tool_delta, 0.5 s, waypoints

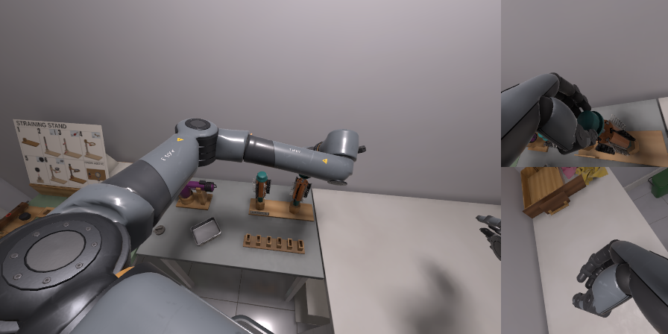R 589 414 213, 8 54 84, 69 58 -43, 17, tips 17 30 124, 25 64 124, 6 63 124, -13 40 66. L 205 474 461, 0 100 0, 37 0 -93, 28, tips 17 -25 123, 26 -70 124, 6 -70 125, -13 -42 57. Base. Camera 755, 0 70 71, 100 0 0

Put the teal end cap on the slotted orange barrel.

R500500500500500500501t501500500i500500500m500500500r500500500 L500501509500500500485t501483496i499508498m500509497r500501500 B500500500
